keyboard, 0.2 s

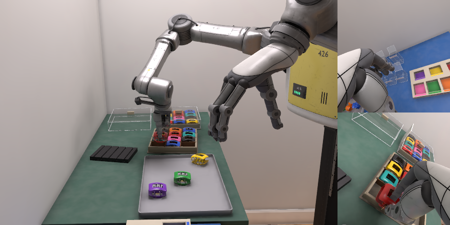R -44 478 1264, 0 100 -4, 6 4 100, 0, tips 17 39 134, 17 62 135, 7 49 68, -12 47 60. L 133 200 565, 0 100 0, 94 0 35, 104, tips 9 10 133, 25 -112 135, 7 -113 135, -11 -113 131. Base. Camera 566, -1 29 96, 100 2 0

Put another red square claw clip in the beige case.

R> a9 f1 w21
